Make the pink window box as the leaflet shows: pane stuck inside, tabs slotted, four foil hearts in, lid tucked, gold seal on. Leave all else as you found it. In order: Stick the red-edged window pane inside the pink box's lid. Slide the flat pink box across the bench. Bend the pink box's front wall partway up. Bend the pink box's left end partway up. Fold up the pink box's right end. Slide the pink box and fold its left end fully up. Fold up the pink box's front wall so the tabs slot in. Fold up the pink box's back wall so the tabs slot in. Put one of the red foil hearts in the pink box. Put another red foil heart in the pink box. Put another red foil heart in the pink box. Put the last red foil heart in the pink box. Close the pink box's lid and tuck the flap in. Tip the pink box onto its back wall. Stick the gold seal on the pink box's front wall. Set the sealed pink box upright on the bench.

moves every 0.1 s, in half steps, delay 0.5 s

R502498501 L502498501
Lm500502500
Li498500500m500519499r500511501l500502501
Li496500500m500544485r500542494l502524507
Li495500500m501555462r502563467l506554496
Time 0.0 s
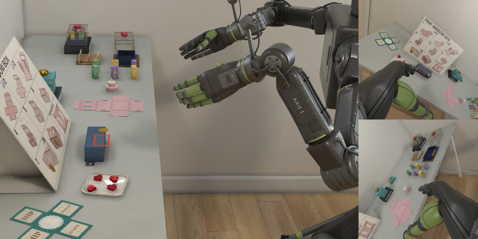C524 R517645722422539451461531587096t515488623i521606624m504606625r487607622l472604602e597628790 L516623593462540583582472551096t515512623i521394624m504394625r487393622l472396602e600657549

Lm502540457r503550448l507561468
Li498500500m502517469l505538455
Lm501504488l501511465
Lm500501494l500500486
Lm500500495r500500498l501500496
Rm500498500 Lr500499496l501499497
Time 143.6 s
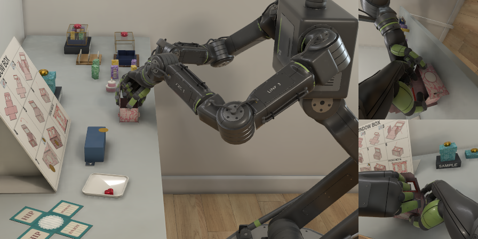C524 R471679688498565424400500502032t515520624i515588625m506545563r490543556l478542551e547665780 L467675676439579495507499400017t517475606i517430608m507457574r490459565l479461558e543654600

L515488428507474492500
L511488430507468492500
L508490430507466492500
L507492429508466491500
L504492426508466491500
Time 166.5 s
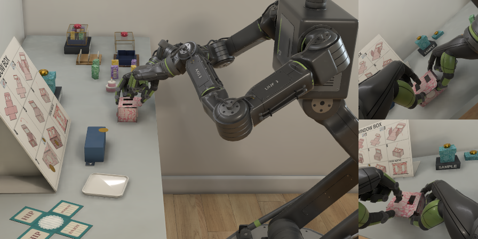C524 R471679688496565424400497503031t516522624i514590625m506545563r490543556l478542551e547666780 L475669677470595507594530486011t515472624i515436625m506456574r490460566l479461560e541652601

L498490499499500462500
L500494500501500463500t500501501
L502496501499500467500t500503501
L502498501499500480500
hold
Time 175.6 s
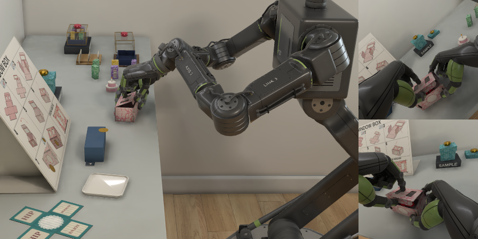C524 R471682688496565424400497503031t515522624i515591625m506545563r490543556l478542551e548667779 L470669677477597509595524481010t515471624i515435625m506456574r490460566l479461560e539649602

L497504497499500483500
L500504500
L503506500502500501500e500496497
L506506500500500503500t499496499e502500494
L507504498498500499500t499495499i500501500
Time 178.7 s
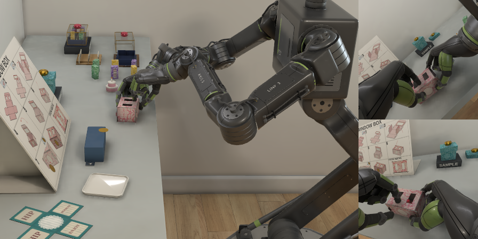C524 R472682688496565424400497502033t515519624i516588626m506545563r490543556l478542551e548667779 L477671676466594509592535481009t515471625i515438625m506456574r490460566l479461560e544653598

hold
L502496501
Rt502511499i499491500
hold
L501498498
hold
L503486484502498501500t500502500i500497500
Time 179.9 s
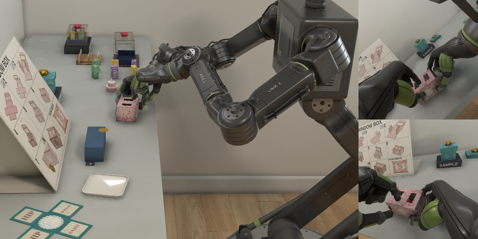C524 R472682688496565424400497502032t516520624i515589625m506545563r490543556l478542551e548667779 L477670676464593508591537481010t515471625i515436626m506456574r490460566l479461560e544653598

L498490408500482518500e556498445
L500492409501484520500e558496450
L496496414501484517500e555496453
L491500423501484514500
L479510445501488511500
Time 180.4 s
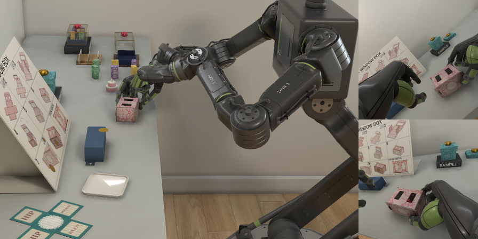C524 R472682687496565424400497502032t516520624i515589625m506545563r490543556l478542551e548667780 L477663660457590506589544487014t515473625i515433626m506456574r490460566l479461560e551650584

L467522471
L468522491
L484512500
hold
hold
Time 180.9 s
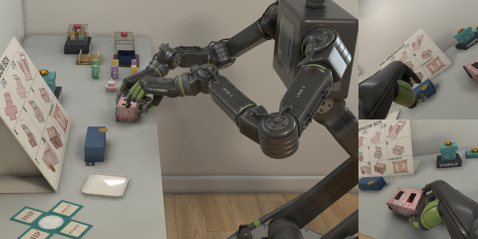C524 R472682687496565424400497502032t515520624i515589625m506545563r490543556l478542551e548667780 L475661635442582499582558501014t515473625i515433626m506456574r490460566l479461560e566649572

hold
Rt500509498i501489500
hold
L503496503
hold
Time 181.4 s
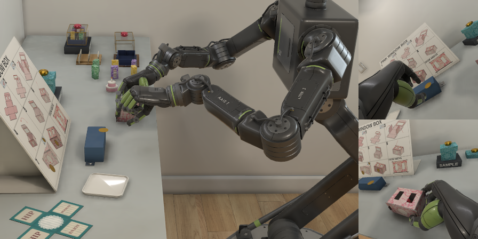C524 R472682687496565424400497502032t515520624i515589625m506545563r490543556l478542551e548667779 L469665629439579497579561504014t515473625i515433626m506456574r490460566l479461560e567651572

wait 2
L496510502499500513500
L490524502499500523500
L489530501499500526500
L487528499500500527500
L487528499500500527500e515538519
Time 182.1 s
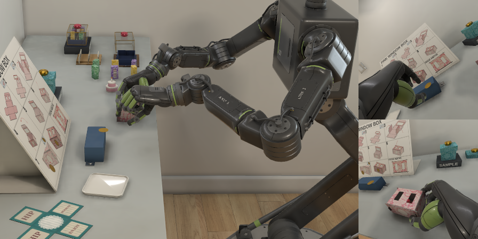C524 R472682687496565424400497502032t515520624i516588625m506545563r490543556l478542551e548667779 L469665629439579497579561504014t515473625i515433626m506456574r490460566l479461560e566651572

L486526501499500526500e511534521
L480516501500500516500
L473506500
L472498499499500502500
L476498500
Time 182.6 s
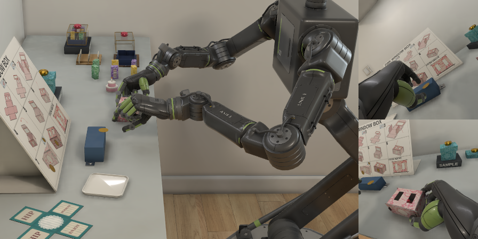C524 R472682687496565424400497502032t515520624i516588625m506545563r490543556l478542551e548667779 L466671629426567496567574504014t515473625i515433626m506456574r490460566l479461560e570659575

L489496501
L497496500
hold
hold
Lt500493500i500505500
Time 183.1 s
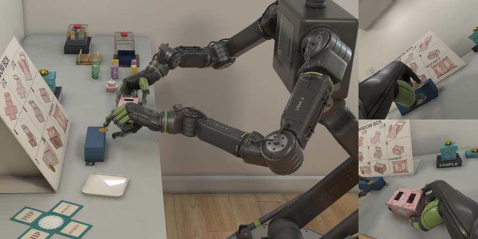C524 R472682687496565424400497502033t515519624i516588625m506545563r490543556l478542551e548667779 L459675628419558495558582503014t515473625i515433626m506456574r490460566l479461560e569664580

hold
Lt500493500i500506500
Lt500494500i500506500
Rt502510499i500491500 Lt500494500i500506500
Lt500494500i501506500
Lt500494500i501506500
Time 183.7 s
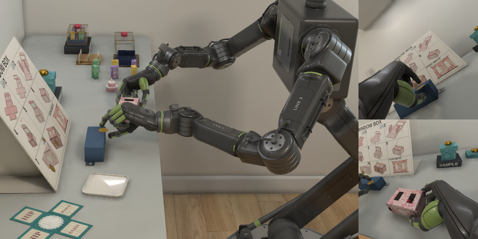C524 R472682687496565424400497502033t515519624i516588625m506545563r490543556l478542551e548667779 L457675628419558495558582503012t515472625i515434626m506456574r490460566l479461560e568664581

Lt500497499i501506499
Lt501491497i501507497m500500499r500500499l500500499
L502498501t502485494i502512494m500500497r500500497l500500497
Lt502480492i503516493l501500497
Lm500500497r500500497
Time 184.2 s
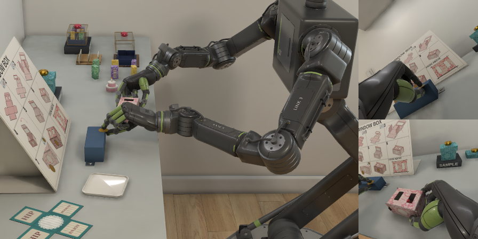C524 R472682687496565424400497502032t515520624i516589625m506545563r490543556l478542551e548667779 L458675628419558495558582503000t515462625i516443626m506456574r490460566l479461560e568664581

Lm500500497r500500497l501499498
Lm500500497l501500498
Lm500500497r500500497l500500498
Lm500500497r500500497l500500498
L502490501
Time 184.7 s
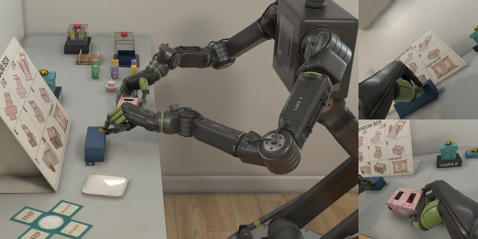C524 R472682687496565424400497502032t516520624i516589625m506545563r490543556l478542551e548667779 L457675628419558495558582503000t515459625i516446625m506456572r490460564l479461557e568664581

L502484501m500500497r499499498l500499498
L499480502
L499474502
L496470502i501508496m500499498r500499498l500499499
L496464502i500504498
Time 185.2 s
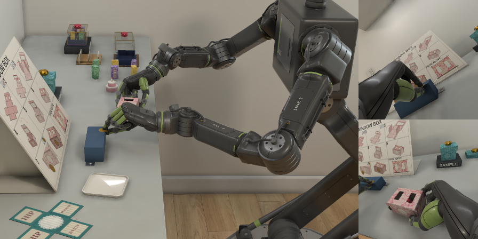C524 R472682687496565424400497502032t516520624i516589625m506545563r490543556l478542551e548667779 L457675628418558495558582503000t515459625i517447625m506456567r491460560l479460554e568664581

L500474500t504480493i500503499r500499499l500499499
L501476498i501506498r500498499
L506470500t506484494e494482489
L510466501i502509496
L508478499
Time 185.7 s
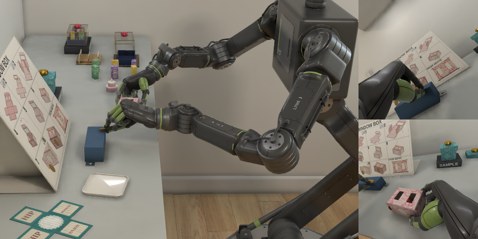C524 R472682687496565424400497502032t516520624i516589625m506545563r490543556l478542551e548667780 L457671628418557496557582503000t514462625i518453623m506456564r490459557l479459552e567663580

Rt500510498
L502498501
hold
R502496501501500498500 L503498505t506486495
R498486499500504484500 L508494515503504500500t506487495i500508497
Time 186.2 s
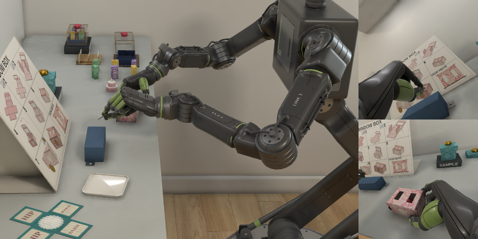C524 R472682687496565424400497502032t516520624i516589625m506545563r490543556l478542551e548667779 L457663628418558495558582503000t513458624i517449625m506455563r490457556l478458551e566659578

R497476497500508470500 L514488526507508501500t506488495i500507497
R495474496501510463500e462470483 L516486530507510501500t506489496i500506498
R495480496501510463500e462468480 L515486532507510501500
R494484498501510463500 L515486532507508501500i500505498
R494486498501510463500 L516488533508508499500i501506498
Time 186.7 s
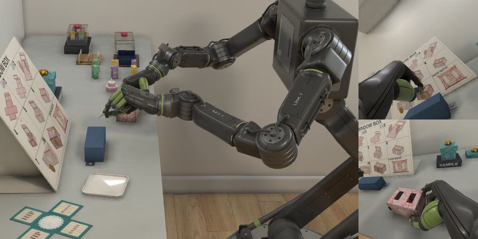C524 R472682687496565424400497502032t515520624i516589625m506545563r490543556l478542551e548666779 L458662629419558495558582503000t514457624i518449624m506455563r490457556l478458551e566658578

R493486499498510463500 L516488533508510499500t505490497
R493488496498510463500 L515488532507510501500
R491490498498512463500 L515490532509510502500t504491497i501508497
R493490499498512463500 L516490533509510502500i501509497e496502505
R492490501496512465500 L516492533507510501500
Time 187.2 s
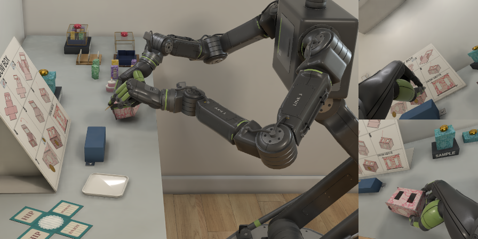C524 R471677686511564424405529511032t515520624i515589625m506545563r490543556l478542551e539660775 L461659637418557506557582504000t515457624i516447625m506455563r490457556l478458551e566659578

R492492501498512466500 L516494533507510501500
R494496500498510472500 L515498534508510499500t503491496
R496496502497508479500 L515498532508508499500i501510496
R496496502496508483500 L515498532507508501500t502490496
R497496500496506483500 L516498533507510501500
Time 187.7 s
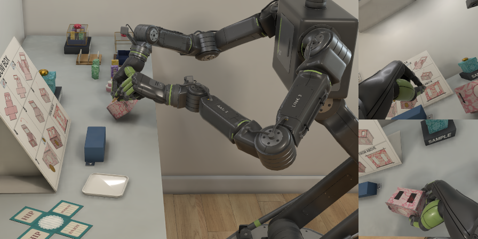C524 R469674686524556421423560520032t515520624i515589625m506545563r490543556l478542551e532654767 L465657646419556518557582505000t517457624i516446625m506455563r490457556l478458551e565660580

R499498502497506482500 L516500533509510502500
R497500503497508482500 L513502530509510502500
R496500502496508483500 L512502532507510501500e498508509
R499500502496506483500 L513502530508510499500
R497500503496506483500 L509504526507508501500
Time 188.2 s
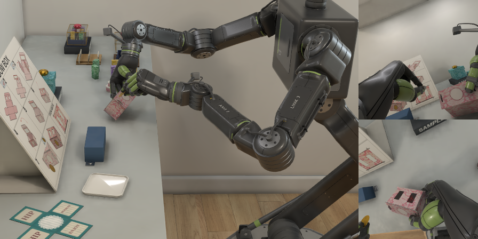C524 R467673686529547417442578524032t515520624i515589625m506545563r490543556l478542551e528651761 L468657655421554528558582506000t517457624i516447625m506455563r490457556l478458551e565663582

R497502503496508483500 L501506523504506501500
R499504502496508483500 L496506520
R499504502496508483500 L491504516
R500500503498504490500 L491504513
L492506512500502500500
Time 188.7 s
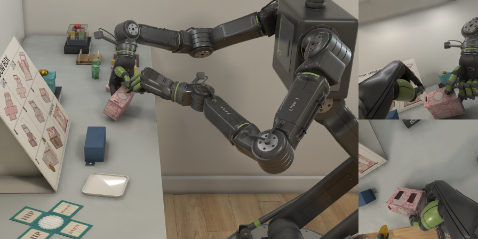C524 R466673686531539414458587525032t515520624i515589625m506545563r490543556l478542551e527649758 L471657664423551540557582507000t517457624i516447625m506455563r490457556l478458551e565666585

R503496500500500500500 L498502509
Lt501490496i502509496
L502498501
hold
L499498502t501493498i501507498
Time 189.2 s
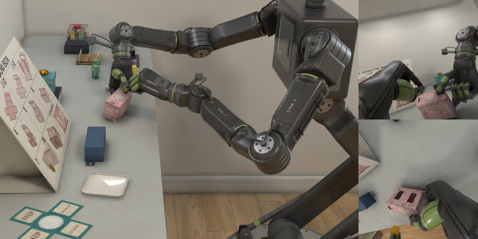C524 R465674686531532411473593524032t515520624i515589625m506545563r490543556l478542551e526648755 L470659669424549543557582507000t517457624i516447625m506455563r490457556l478458551e564669589

L489496506489506506500t500498499i500503499
L479494511478514513500t500501500i500499500
L475498513474518517500t500503500i499497500
L481502513477516514500t500505500i499495500
Rt499509499 L492502509485508508500t500509500i499493500m500501505r500500503l501502502
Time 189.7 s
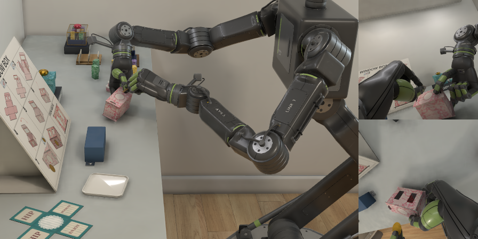C524 R465674686531532411473593524032t515520624i515589625m506545563r490543556l478542551e526648755 L469660670425549544557582507000t516457624i517447625m506455563r490457556l478458551e563669590

Lt499510500i499495500m500501504r500501504l501503503
Lt499509500m500501507r500502507l500501504
Lt499506500m500500504r500501504l500501503
Rt502509499 Lt499504501m500499504r499499503
Lt499501501m500500502r500500502l500500502
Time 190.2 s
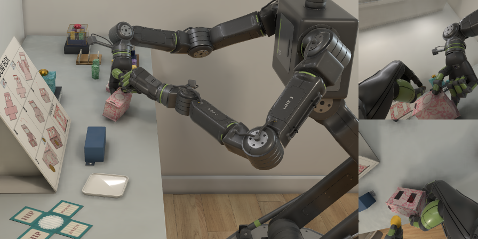C524 R465674686531532411473593524032t515520624i515589625m506545563r490543556l478542551e526647755 L464660673425549544548586486000t516460624i516444625m506455563r490457556l478458551e559666590

Lm500500502r500500502l500500502
Lt500498500m500500502
Lt500498500m500500502r500501501l500500502
Lt500497500r500501501
Lt500497500r500501501l501500502
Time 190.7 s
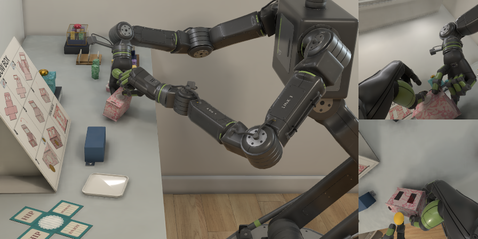C524 R465674686531532411473593524032t514520624i515589625m506545563r490543556l478542551e526648755 L464660673424549543547587484010t515472624i515439625m507456570r490459563l479461556e559665590

hold
Lt500498500r500500501
hold
hold
Li501497500
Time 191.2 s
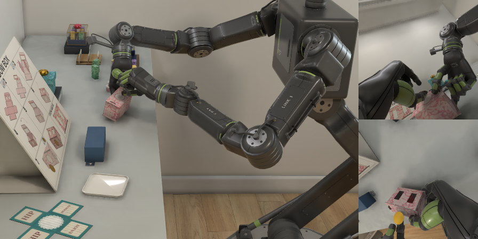C524 R465674686531532411473593524032t515520624i515589625m506545563r490543556l478542551e526648755 L464661673424549543547587484008t515470625i515439625m507456573r490459565l478461559e559665590

hold
Li501494501
Li501494501m500500501
Li501494501
Li501494501
Li501494501
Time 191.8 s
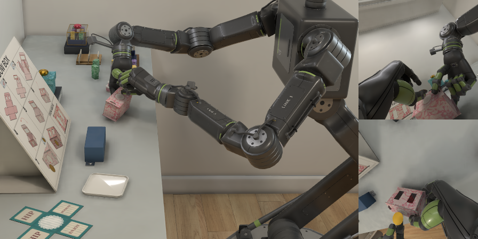C524 R465674686531532411473593524032t515520624i515589625m506545563r490543556l478542551e526648755 L464661673424550543547587484005t515467625i516438625m507456574r490460566l479461560e559665590

Li502494501
Li502494501
Li502494500
Li501494500
Li501494500
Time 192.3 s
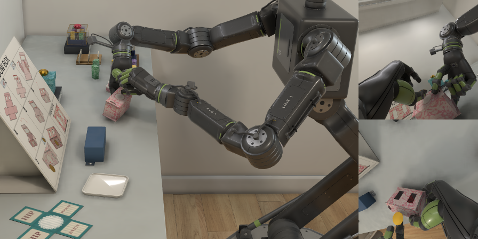C524 R465674686531532411473593524032t515520624i515589625m506545563r490543556l478542551e526648755 L464661673424549543547587484010t515467625i517429626m507456574r490460566l479461560e559665590

Li500494500
L500502503i500494500
L498506506500502500500i500494500
L498506506494502489500i500494499
L500504503489502477500i500494499
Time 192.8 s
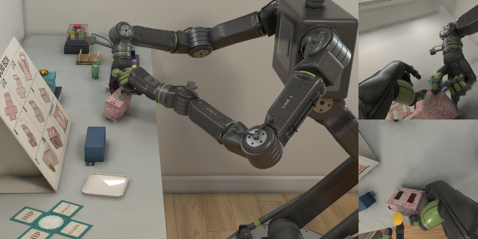C524 R465674686531532411473593524032t515520624i515589625m506545563r490543556l478542551e526648755 L464661673424549543547587484015t515467625i520420627m507456574r490460566l479461560e559665590

L502500501484502470500i500494499
L503502500481500470500i500497500
L501500498487500481500i500498500
R502498501 Li500498500
Li500497500
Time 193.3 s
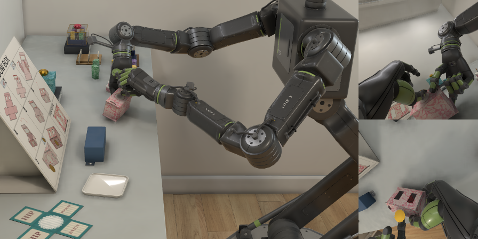C524 R465674686531532411473593524032t515520624i515589625m506545563r490543556l478542551e526648755 L463662674427553543550585482020t515468625i520410627m507456575r490460566l479461560e557664590

Li500497499
Li500495499
L502498501498500499500
L500498503493500486500i500497499e479454500
L496498505486502474500i501497499
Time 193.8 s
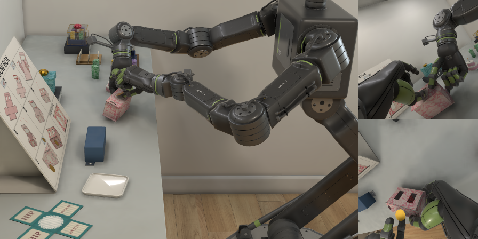C524 R465674686531532411473593524032t515520624i515589625m506545563r490543556l478542551e526648755 L463663674439570537565571473022t515467625i520404627m507456575r490460566l479461560e549647585

L495498503481502470500
L497500503481502467500i500497499
L499500502481502467500
L499498502482500469500i500497499
L502498501490500481500i500497499
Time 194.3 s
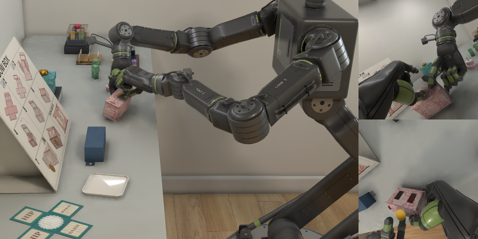C524 R465674686531532411473593524032t515520624i515589625m506545563r490543556l478542551e526647755 L463663675442573536568568472025t515467625i520399626m507456575r490460566l479461560e547643585

hold
L503498500498500499500
hold
hold
hold
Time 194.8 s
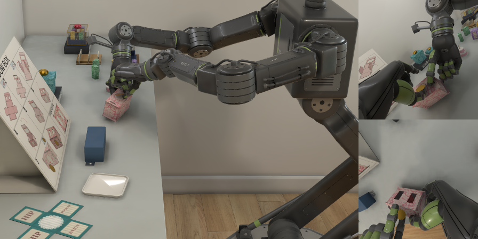C524 R464674686531532411473593524032t515520624i515589625m506545563r490543556l478542551e526647755 L463664675465590524582542462024t515467625i521400626m507456575r490460566l479461560e539621589

hold
L499502502497500492500
L496504505490500484500
L495502506484502475500
L496502505483502471500
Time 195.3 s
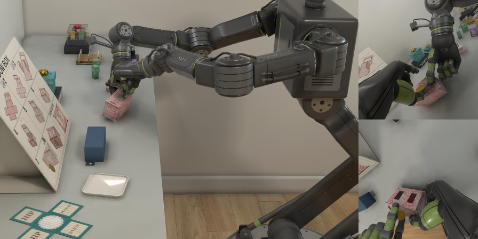C524 R465674686531532411473593524032t515520624i515589625m506545563r490543556l478542551e526647755 L463664675470593522584536461025t515467625i521400626m507456575r490460566l479461560e538619590

L495500503482502469500
L497500503484502470500
L502498504490500481500
hold
Li501497499
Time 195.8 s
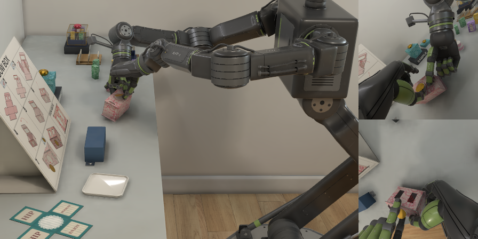C524 R464674686531532411473593524032t515520624i515589625m506545563r490543556l478542551e526647755 L463665676478596517587527459025t514467625i521399626m507456575r490460566l479461560e535613595

hold
Li500497499
hold
L500498500504504493500
L500500497512508481500i500497499
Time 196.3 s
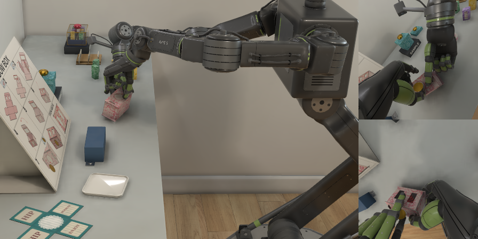C524 R464674686531532411473593524032t515520624i515589625m506545563r490543556l478542551e526647755 L462666676502600505590500456025t514468625i521399626m507456575r490460566l479461560e532609604

L498500499515510474500
L498502499512512471500i500497499
L499502502508514470500i500497499
Rt499509498i500489500 L499502504505514470500
L502500504501512477500
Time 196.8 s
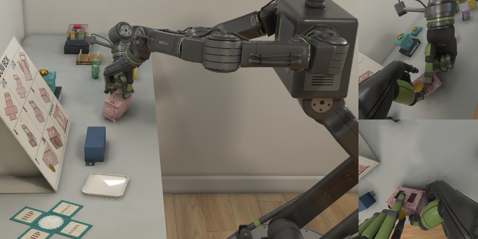C524 R464674686531532411473593524032t515520624i515589625m506545563r490543556l478542551e526647755 L463666676503600506590500455025t514468625i521398626m507456575r490460566l479461560e531609604

hold
L503498500
hold
hold
hold
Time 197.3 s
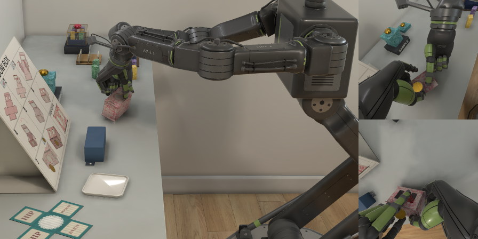C524 R464674686531532411473593524032t515520624i515589625m506545563r490543556l478542551e526647755 L463667676532594514581481444027t515468625i521395624m507456575r490460566l479461560e528616612

hold
hold
L504498498
hold
hold
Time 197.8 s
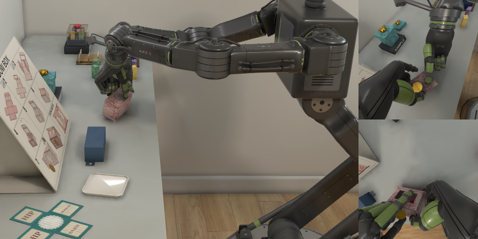C524 R464674686531532411473593524032t514520624i515589625m506545563r490543556l478542551e526647755 L463667677537592513578477442028t515468625i521394624m507456575r490460566l479461560e527617615

L503498500501500498500
L503498500502500501500
L504496495503496508500e506496476
L508496491507492517500
L511494491507490522500
